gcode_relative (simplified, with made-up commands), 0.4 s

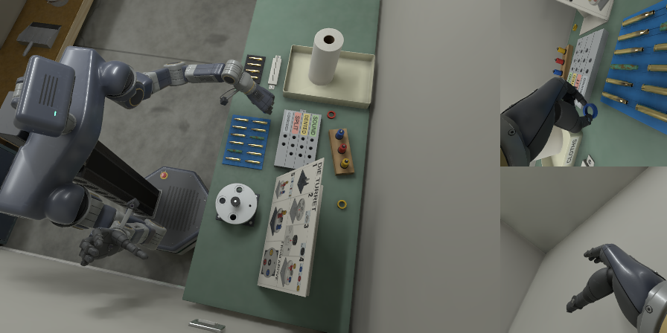R 350 -303 557, 82 -26 50, -52 -1 85, 96, tips 15 -12 123, 21 106 124, 4 106 125, -13 107 122, -28 104 102. L 540 366 67, 19 29 -94, -83 56 0, 10, tips 15 -29 124, 16 -64 125, 6 -44 63, -10 -41 57, -22 -41 52. Base. Camera 680 -303 1271, -12 32 -94, 98 20 -6

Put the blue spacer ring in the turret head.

T1 G91 G1 X-0.1 Y-0.3 Z-0.1
T2 G91 G1 X-7.9 Y-95.3 Z20.6 A0.0 B0.0 C0.0 S8.3
T2 M100 (thumb) -0.5 7.7 1.9
T2 M100 (index) -0.6 -6.4 1.5
T2 M100 (middle) 0.0 0.0 4.2
T2 M100 (ring) 0.2 -0.1 3.2
T2 M100 (little) 0.6 1.0 2.1
